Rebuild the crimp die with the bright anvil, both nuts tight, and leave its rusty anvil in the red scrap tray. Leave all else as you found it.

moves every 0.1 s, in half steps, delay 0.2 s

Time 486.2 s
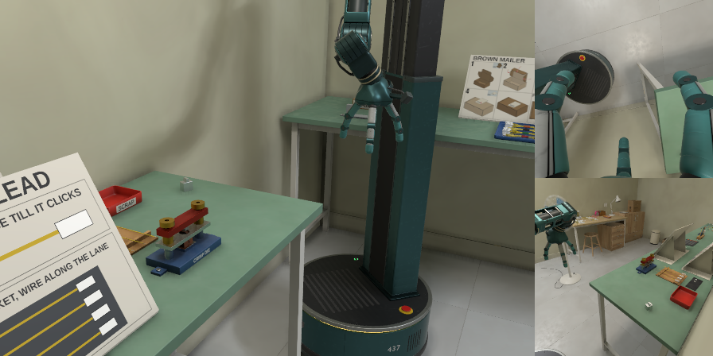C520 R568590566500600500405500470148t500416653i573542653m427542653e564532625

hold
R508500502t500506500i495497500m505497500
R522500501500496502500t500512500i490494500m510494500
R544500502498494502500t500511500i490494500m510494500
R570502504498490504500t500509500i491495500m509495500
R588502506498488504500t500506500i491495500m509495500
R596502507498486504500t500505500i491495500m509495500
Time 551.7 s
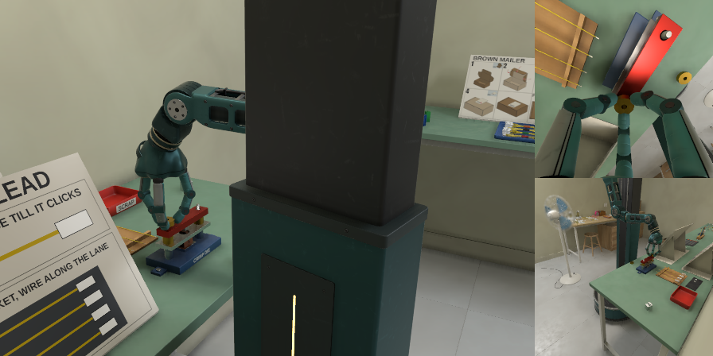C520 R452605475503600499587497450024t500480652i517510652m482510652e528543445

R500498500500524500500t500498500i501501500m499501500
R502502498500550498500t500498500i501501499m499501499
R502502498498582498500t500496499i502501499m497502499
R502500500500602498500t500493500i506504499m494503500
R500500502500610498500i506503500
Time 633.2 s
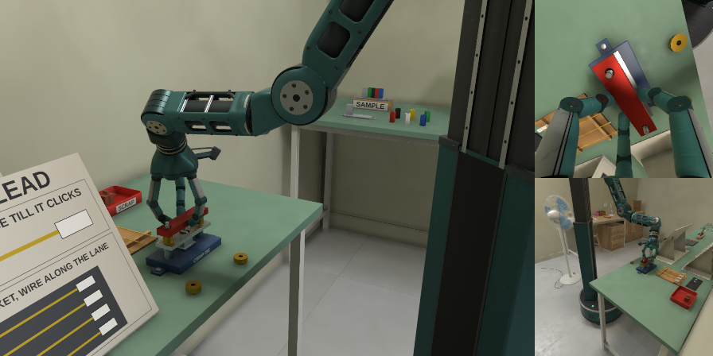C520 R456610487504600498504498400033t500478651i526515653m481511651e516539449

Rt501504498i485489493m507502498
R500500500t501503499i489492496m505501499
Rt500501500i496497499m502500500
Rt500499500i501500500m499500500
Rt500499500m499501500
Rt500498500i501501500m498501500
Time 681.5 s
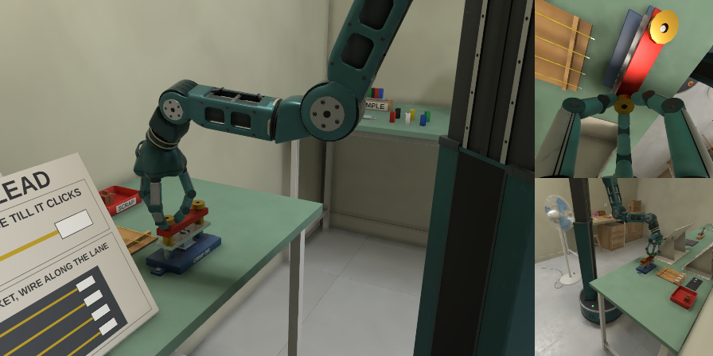C520 R452605474504600497576495436024t500480652i518510651m483510652e526544444

R502500500500610498500i492493496m508494496
R502500500500612498500i493493496m507494496
R502500498500612498500i493493496m508493496
R502500498500612500500i493493496m508493496
R502500498500612498500i493493496m508493496
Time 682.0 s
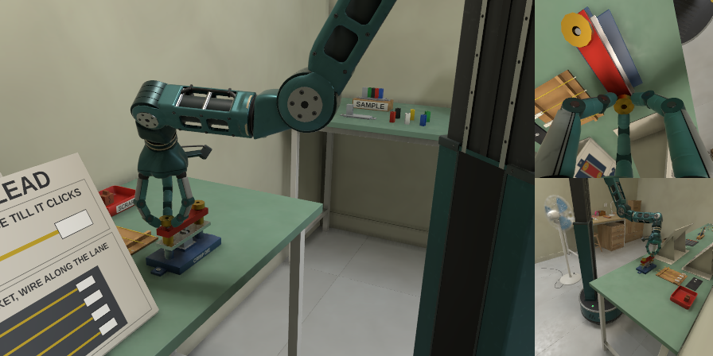C520 R452605474499600495488495401024t500480652i518510651m483510652e513538445

R502500498500612498500i493493496m507493496
R500500498500612498500i493493496m508493496
R500500498500612500500i493493496m508493496
R500500498498612500500i493493496m507493496
R500500498498612500500i493493496m507493496e480474535
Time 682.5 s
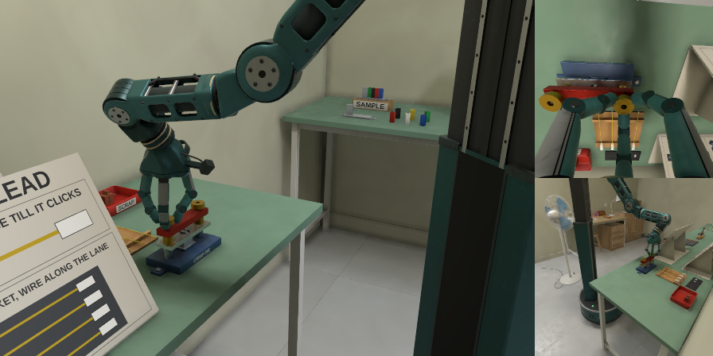C520 R452605475496600499408496461024t500480652i518510651m483510652e498526452

R500500498498612500500i493493496m507493496
R500500498500612500500i493493496m507493496
R500500498500612500500t500508496i493493496m507493496
R500500498498612502500i493493496m507493496
R498500498498610502500i493493496m507493496
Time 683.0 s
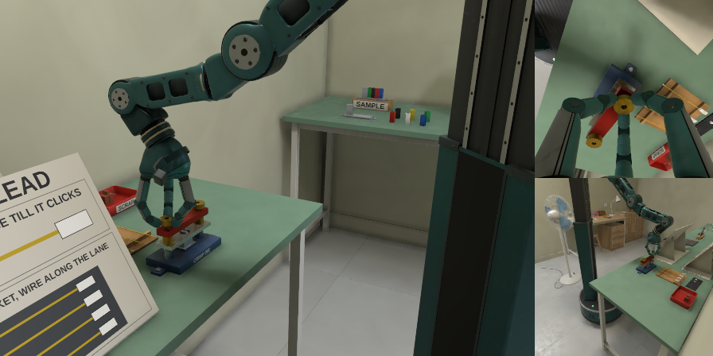C520 R452605475497600504420495560024t500480652i518510651m482510652e498524459

R498500498500612502500i493493497m507493496
R498500498500612502500i493493497m507493496
R498500498500612502500i493493497m507493496
R498500498500612500500i493493496m507492496
R498500500500612500500i493493496m508492496
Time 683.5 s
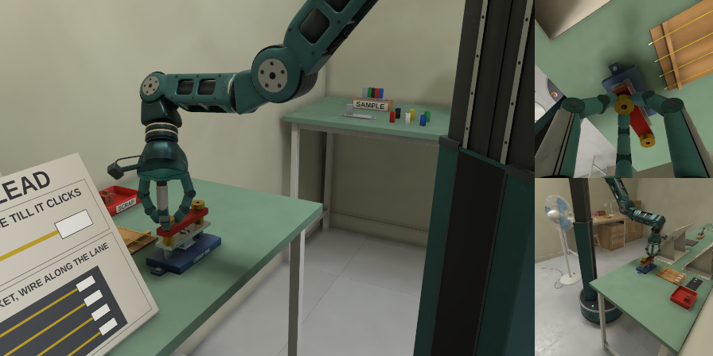C520 R452605474501600505511495599024t500480651i518510652m482510652e513536457

R500502500500612502500i493493496m508492496
R500502500500612502500i493493496m507492496
R500500500500612502500i493493496m507492496
R500500500502610500500i493493496m507493496
R500502500502604500500i493493496m507493496
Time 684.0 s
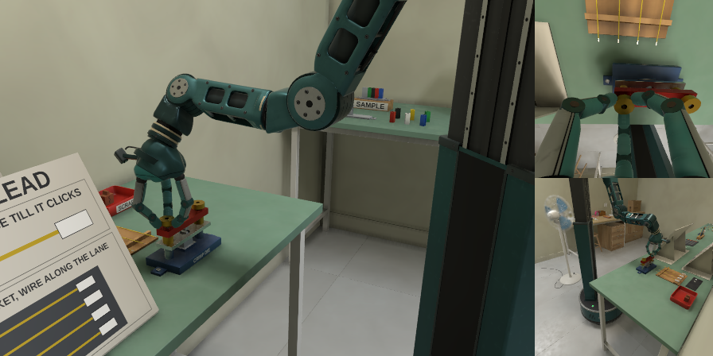C520 R452605474505600502592495540024t500480651i518510652m483510652e525543449

R498500500500570502500i493493496m507493496
R498500500500528502500i493493496m507492496
Ri493493496m507493496
Ri493493496m507493496
R500500500500500500500t500507498i494494497m506494497
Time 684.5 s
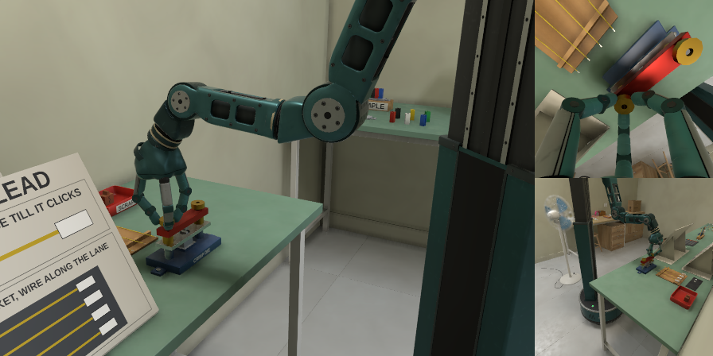C520 R452605474504600499598496479024t500480651i518510652m483510652e528545446

Rt500503499i497497499m502497499
R500498500t500499500i501500500m499500500
R500498500500490500500
R500496500500474500500t500498500i501501500m499501500
R500496500500444498500t500498500i502501500m498501500
R500498500500414498500t500496500i504502500m496503500
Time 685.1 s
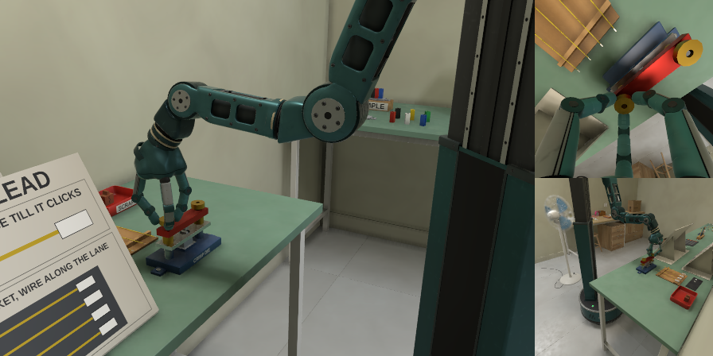C520 R452605474504600500599496488028t500478652i520511652m481511652e528545446

R500500500500396500500t500494500i505503500m494503500
R500500500498390500500
R500500500498388500500
R500500500498386500500
R500500502500388500500
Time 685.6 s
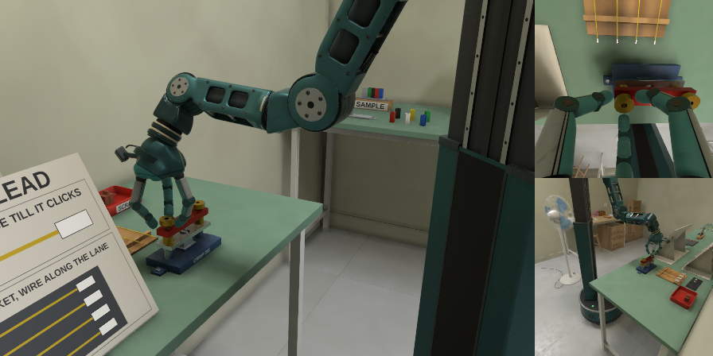C520 R452604474503600504569495572040t500472652i525514652m476514652e520541453

R500500502500388500500
R500500500500388498500
R500498500500388498500
R500498500500388500500
R500500498500388500500
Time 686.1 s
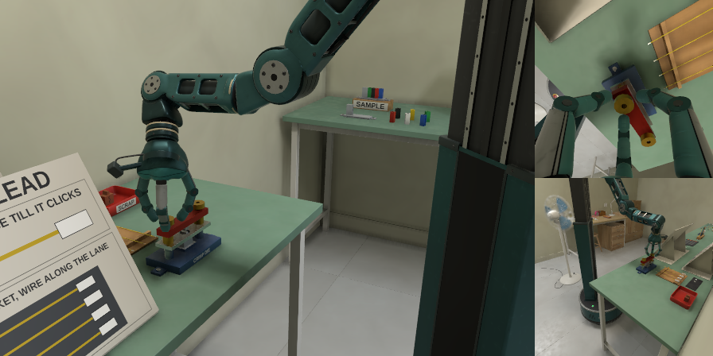C520 R452605475498600505472495596041t500471652i525515652m475514652e506531459

R500500498500388498500
R500498500500390498500
R500498500500388498500
R500500500500388500500
R498500498500388500500
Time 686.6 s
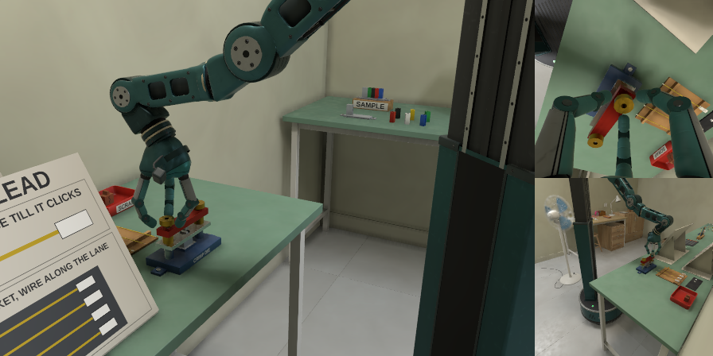C520 R452604474495600501403495524041t500471652i525515652m475514652e496524457

R500502498502388500500
R498500500502388502500
R500500500500388502500
R500500500500388500500
R500502498502388500500
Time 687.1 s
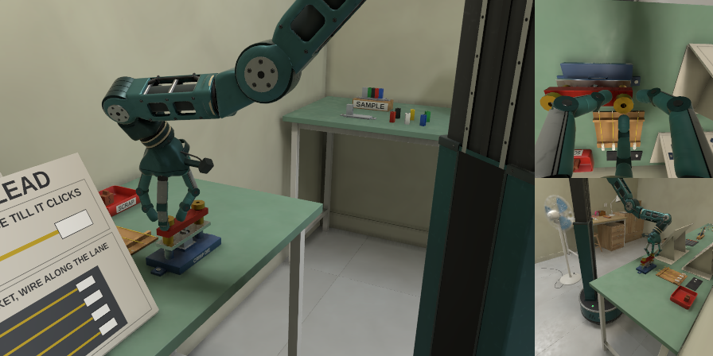C520 R452604474497600496430495429041t500471652i525515652m475514652e504533448

R500502498502388502500
R502500500500388502500
R502500500500390502500
R500500500500388502500
R500500500500390500500
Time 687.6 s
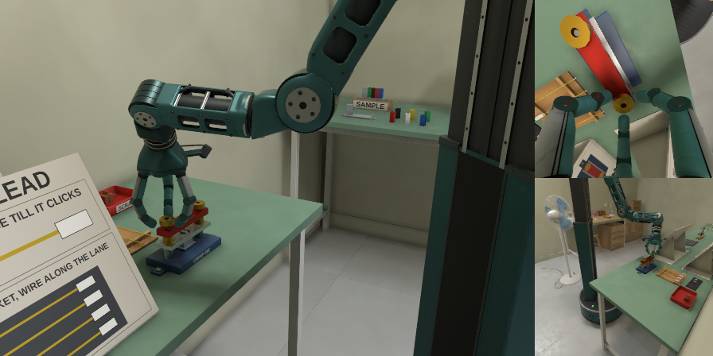C520 R452604474502600495526495404041t500471652i525515652m475514652e520542444

R500500500500394500500
R500500500500420502500
hold
R500500500500492502500
hold
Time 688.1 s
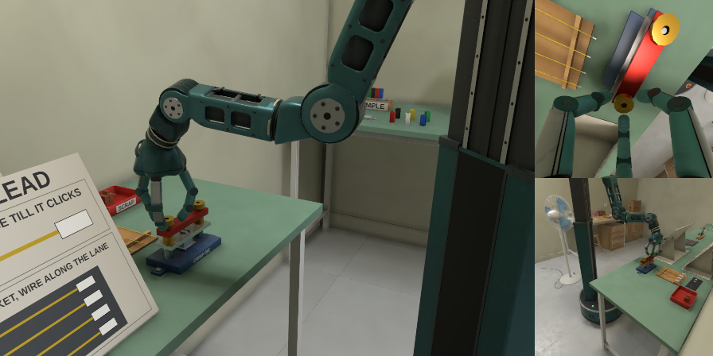C520 R452604474504600498586496449041t500471652i525515652m475514652e527545444

Rt500499500
R500502502498500500500t500505500i495497500m505497500
R502504502496500498500t500510500i490494500m510494500
Rt500511500
Rt500502500i497498499m503498499
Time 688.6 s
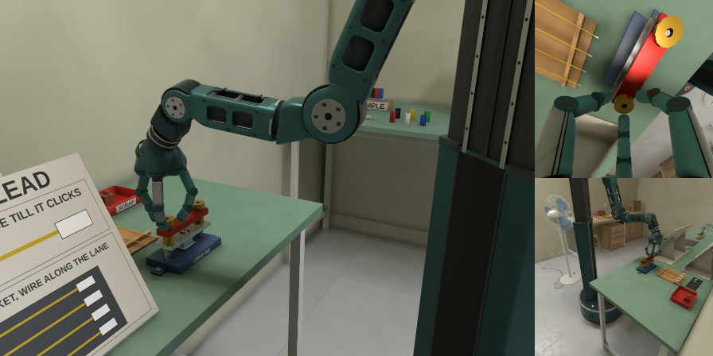C520 R452605475504600497586495450033t500476652i522513652m479512652e527545445

R500500500500508500500t500504497i494497496m506496496
R500500500500522500500t500507496i490494494m511494494
R500500500500550500500t500506497i493496496m508495496
R502500500500582500500
R502500500500602500500
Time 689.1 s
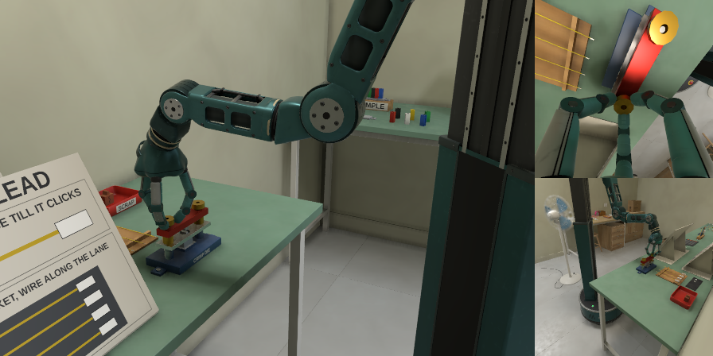C520 R452605475504600496575494434025t500479651i517510651m482510652e526544444

R500500500500610498500t500506498i493496497m508495496
R500498498500612498500t500507497i492495496m510494495
R500498498502612500500t500508496i491494495m511493494
R500500500502612500500m511493494
R500498500500612498500t500508497
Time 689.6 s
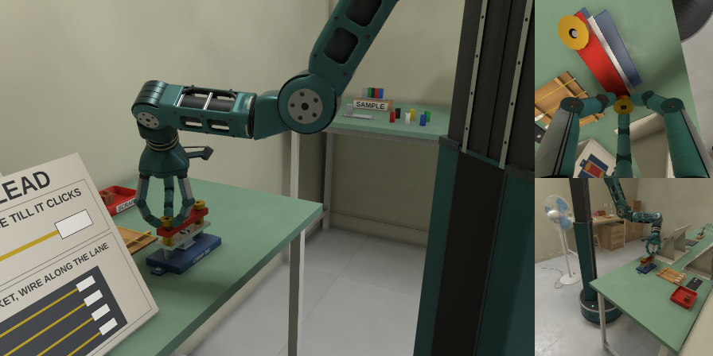C520 R452605474498600495486494401024t500479651i517510651m483510651e515540444

R500498500498612498500i491494496
R500498500500612500500
R500498500500612500500
R500498500500612500500
R500498500498612500500
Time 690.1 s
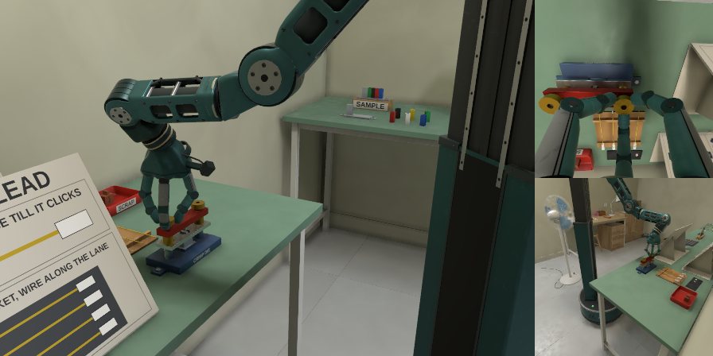C520 R452605474494600499407494463024t500479651i517510651m483510651e501529450

R500498500498612500500
R500498500500612500500
R500498500500612500500
R500500500498612500500
R500500500498612500500
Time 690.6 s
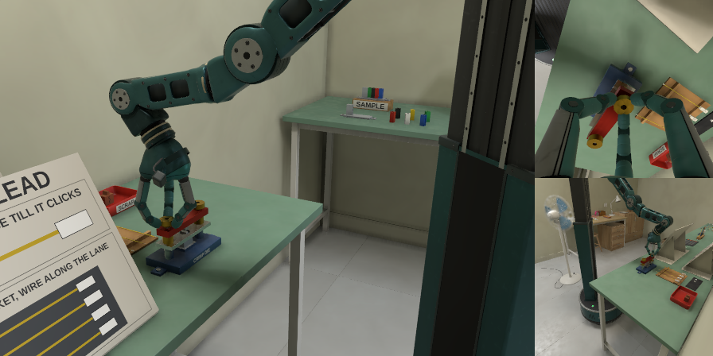C520 R452605474496600504421494561024t500479651i517510651m483510651e498525458

R500498500500612500500m510493494
R500498500500612502500m510492494
R500500500500612502500i491494495m510492494
R500500500500612500500i491494495m510492494
R500500500500612500500i491494495m510492494
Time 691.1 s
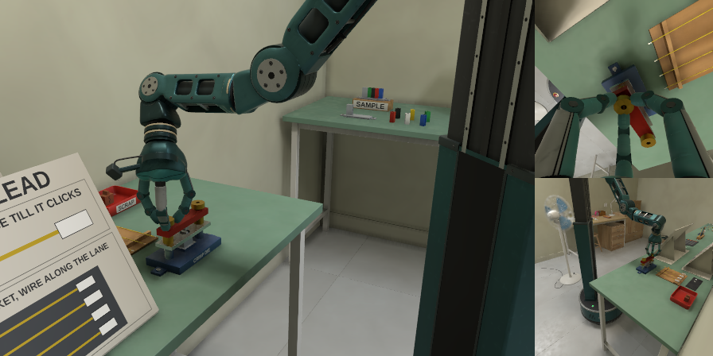C520 R452605474502600505513494599024t500479651i517510651m483510651e511534458

R502500500500612502500i491494496m510492495
R502500500502612502500i491494496m510492495
R502500500502612500500i491494496m510492495
R502500500500610500500t500508496m510492494
R502500500500608500500i491494495m510492494
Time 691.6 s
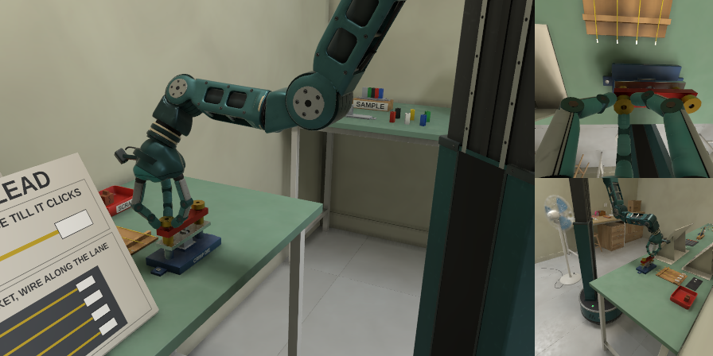C520 R452605475506600501592494538024t500479651i517510651m483510651e524543450

R500500500502588500500i491494495m510492494
R500498500502546500500i491494495m510492494
Ri491494496m510492495
Rt500507498i493495497m508493496
Rt500505498i495496498m506494497
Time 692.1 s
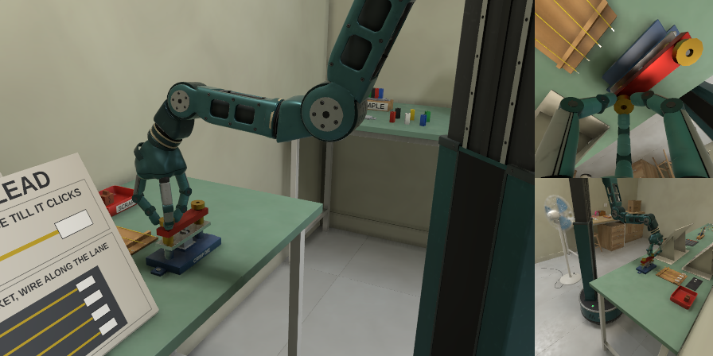C520 R452605475505600498597495478024t500479651i517510651m483510651e527545446

Ri495496497m506494496
Ri495496498m506494497
Ri495496498m506494497
R502498498i495496498m506494497
Ri495496497m506494496
Ri495496497m506494497
Ri495496497m506494497
Rt500505498i496496498m504495497
Rt500502499i498499499m502498499
R502496500t500499500i501500500m499500500
R500496500500488500500t500499500m499501500
R500496500500470500500t500498500i502501500m498501500
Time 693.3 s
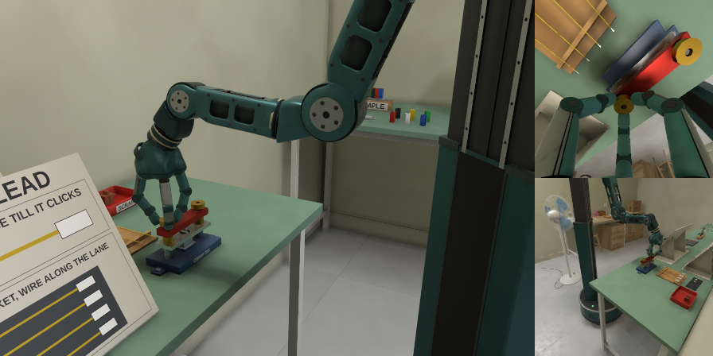C520 R452605474505600498598495479026t500478652i518511652m482510652e527545446

R502498500500438500500t500498500i502501500m498501500
R502500500500408500500t500495500i505503500m495503500
R500500500500392500500
R498498500500388500500t500497501i504502501m496502501
R498500500498388500500t500498501m497502501
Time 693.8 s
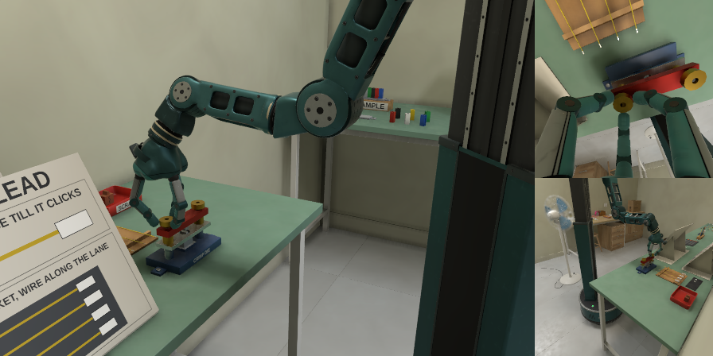C520 R453605474505600502591494541036t500473652i523513652m478513652e524543450

R500500500498388500500i502501501
R500500500500388500500
R500500500500388500500
R500498500500388498500
R500498500500388498500
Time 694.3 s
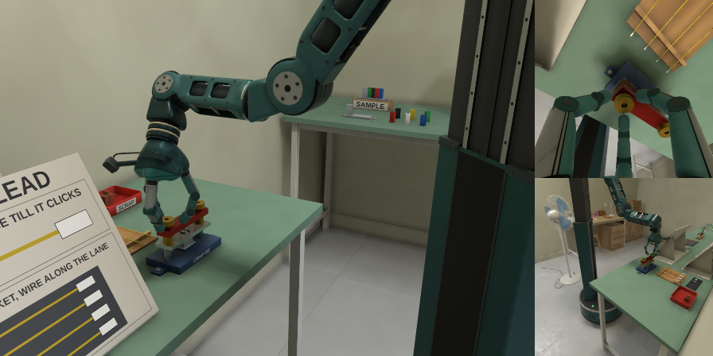C520 R452605474500600506510494599041t500471653i525514653m475515653e511535458

R500498500500388498500
R500500500500388500500
R500500500500388500500
R500500500500390498500
R500498498500388498500
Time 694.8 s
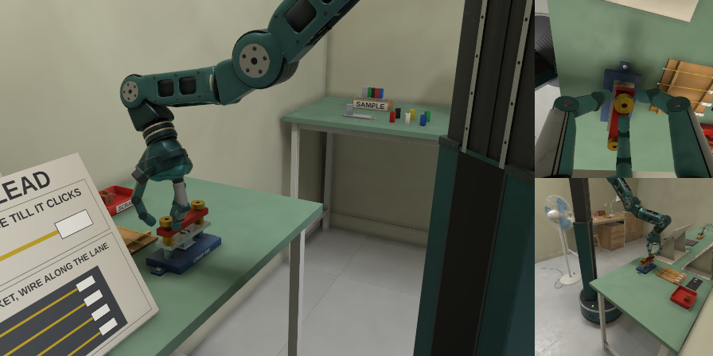C520 R453605475495600504419494558042t500471653i525515653m475515653e499525458

R498498500500388500500
R500500500502388500500
R500500500502388502500
R500502498500388502500
R500502498500388500500
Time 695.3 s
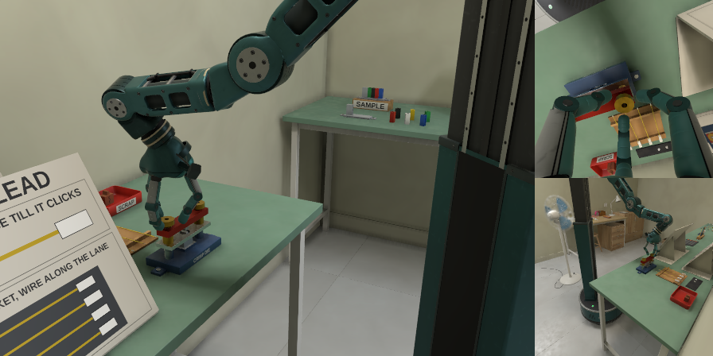C520 R452604475495600498409494459042t500471653i525515653m475515653e501530450

R500500500502388500500
R500500500502388500500
R500500500500388502500
R500500498500388502500
R502500500500390502500
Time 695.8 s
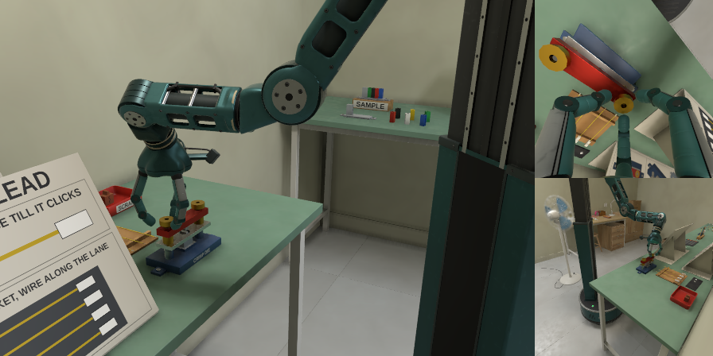C520 R452605474499600494490494401042t500471653i525515653m475515653e515540444

R502500500500390502500
R500502500500390502500
R500502500500396500500
R498500500500430502500
R500500500500472502500
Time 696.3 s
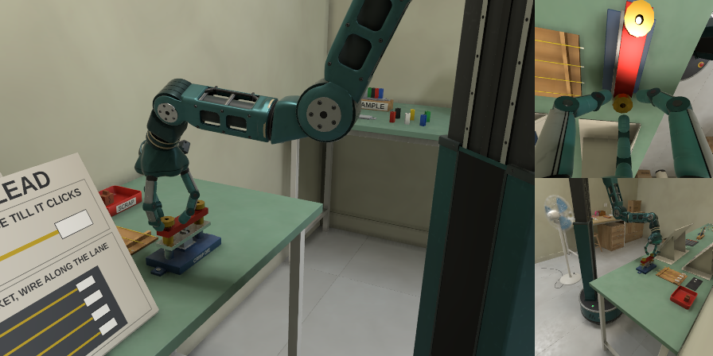C520 R452605474505600496579494439042t500471653i525515653m475515653e526545444

hold
R500500500
Rt500502500i498499500m502499500
Rt500508500i493496500m507496500
R498500500t500509500i492495500m508495500
Rt500504499i494497498m506497498
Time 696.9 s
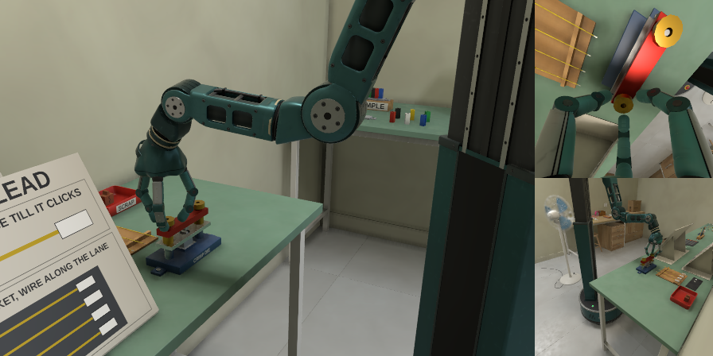C520 R452605474504600497586495449040t500472653i525514653m475514653e527545444

Rt500501500i498499500m502499500
R500500500500510500500t500502499i497498499m502499499
R500500500500526500500t500506498i492495497m507496497
R500500500500556500500t500510496i487492494m513493494
R500500500500586500500t500508497i489494495m511494495
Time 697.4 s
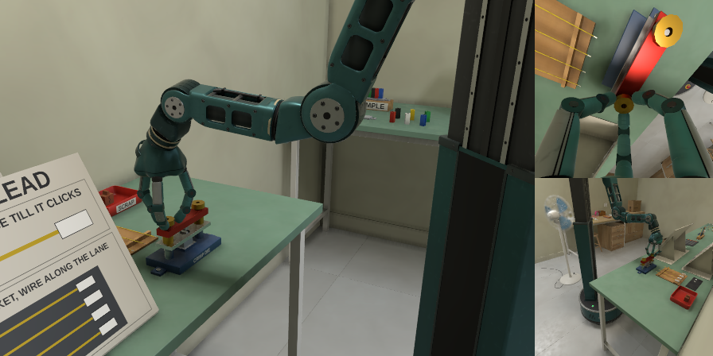C520 R452605475504600497583495445027t500479652i519511653m481511653e527545444

R500500500500604500500
R500500500500612500500t500509497i489494495m511494495
R500500500500614498500t500510496i488493494m512493494
R500500500500612498500t500511495i487492493m513492493
R500500500500612498500
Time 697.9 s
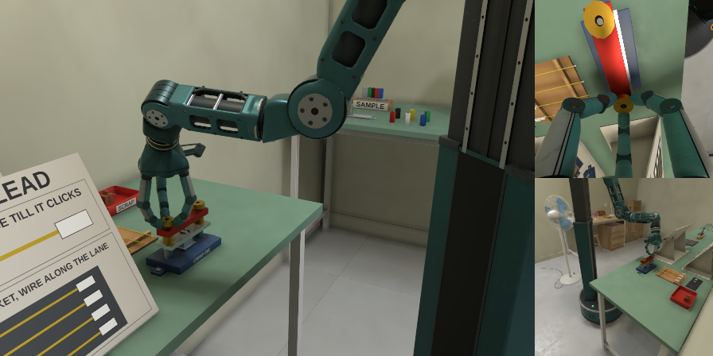C520 R452605474500600494512494401024t500480652i517510652m482510652e517541444

R500500500500612500500
R500500500500612500500
R500500500500612498500
R500500500500612498500
R500500500500612500500
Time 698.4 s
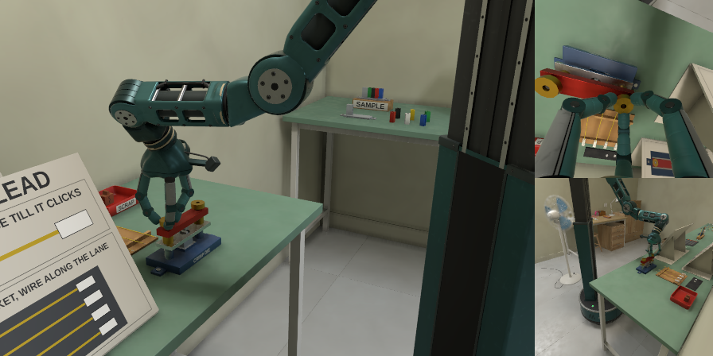C520 R452605474495600497420494440023t500480652i517510652m483510652e502531449

R500500500500612500500
R500500500498612500500
R500500500498612500500
R500500500500610500500
R500500500500612500500
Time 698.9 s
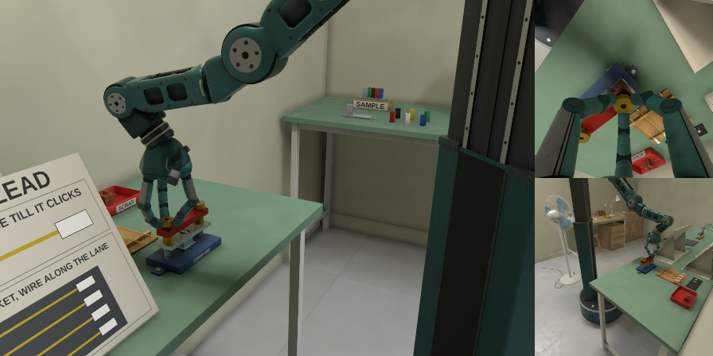C520 R452605474495600503408495539023t500480652i517510652m483510652e497524458

R500500500500612502500
R500500500500612502500
R500500500500612502500
R500500500498612500500i488492494m512491494
R500500500500612500500
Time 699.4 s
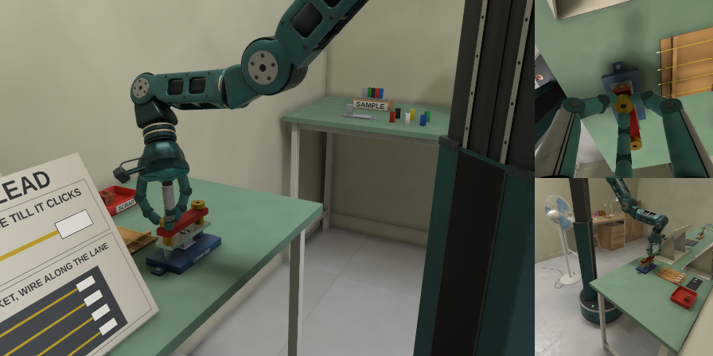C520 R452605475500600506487494599023t500480652i517510652m483510652e508533459

R500500500500612502500m512491494
R500500500500612502500m513491494
R500500500500612500500m513491494
R500500500502612500500m512491494
R500500500502610500500m512491493
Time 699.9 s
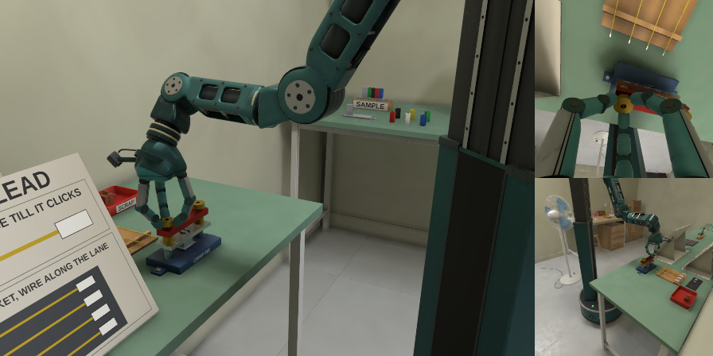C520 R452605475505600502579495561023t500480652i517510652m483510652e522542452

R500500500502608502500i488492494m512491493
R498500500500578502500m512491493
R498500500500536502500m512491493
Rm512491493
Ri488492493m512491493
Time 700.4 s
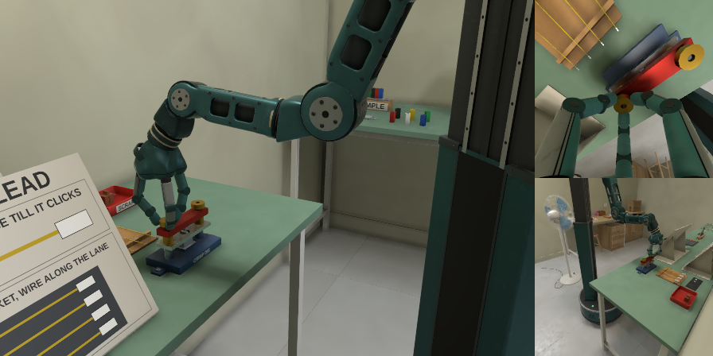C520 R452605474505600498598495480023t500480652i517510652m483510652e527545446

Rt500510496i488492494m512491494
Rt500505498i494496497m506496497
R498498500t500499500i500500501m500500501
R498498500500490500500i501501500m499500500
R498498500500478500500t500498500i501501500m499501500
R500498500500450498500t500498500i501501499m498501499
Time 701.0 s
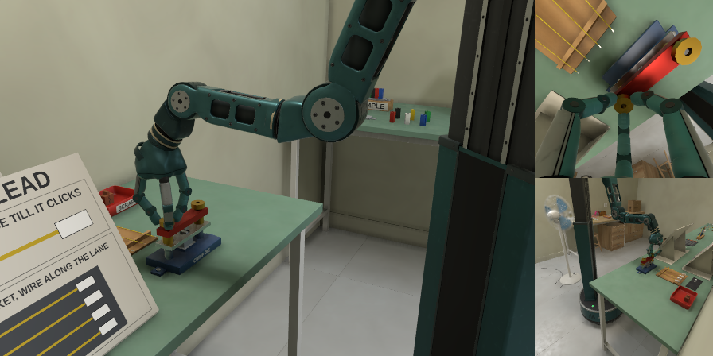C520 R452605474505600499598495479026t500479652i518511653m482511653e527545446

R502500498500414498500t500497500i502501499m498501499
R500500498498394500500t500494500i506504500m494503500
R500500500498388500500
R500500500500388500500t500496500
R500500500500388500500
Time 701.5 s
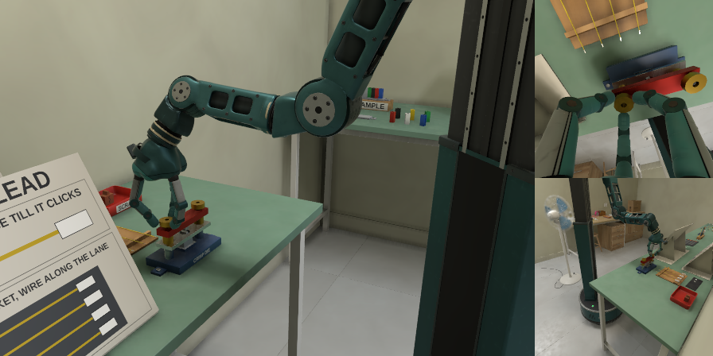C520 R452605474505600502589495545036t500474652i523513652m478513652e522542451

R500500500498388500500
R500500500498388498500
R500500500500388498500
R500498500500388500500
R500498500500388500500
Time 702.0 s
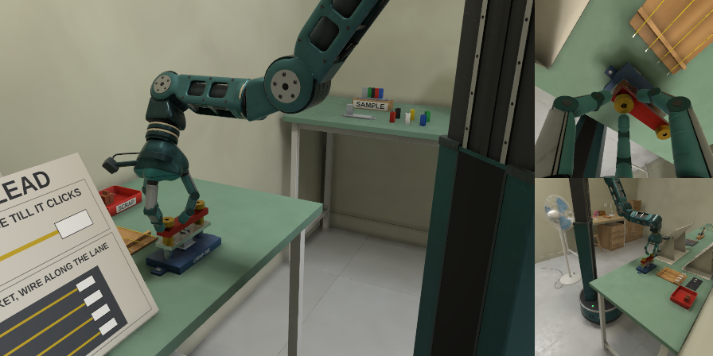C520 R452605474501600506506494600042t500471652i526515653m475514653e508533459

R500500500500388498500
R500500498500388498500
R500498498500388498500
R500498500500390500500
R500500500500390500500
